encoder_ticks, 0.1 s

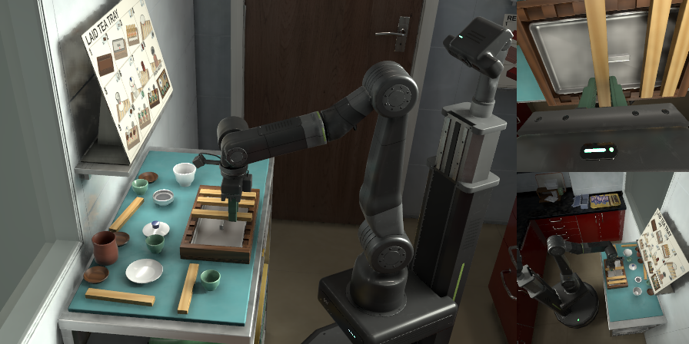R joints 20 13 91 0 75 11, 402 -194 75, 0 0 -100, -52 -85 0, 21. Torso joints 247. Base. Camera 884 890 927, -39 -76 -52, -90 44 2
2276,2200,3085,2048,2905,2176,21,247,0,0,2048

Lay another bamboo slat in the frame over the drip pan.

2276,2205,3093,2048,2891,2176,0,247,0,0,2048
